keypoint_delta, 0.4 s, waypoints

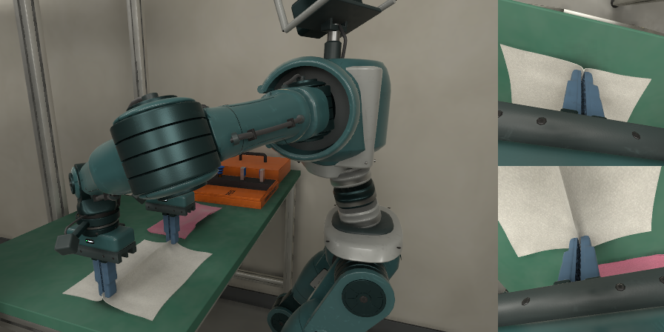R -188 360 716, 0 100 -1, -94 1 35, 3. L -260 360 514, 1 100 0, -94 1 34, 3. Base. Camera 389, 0 24 97, 100 0 0

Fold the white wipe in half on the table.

R511457497504500499495500502 L509457496497501502505500498 B500500500
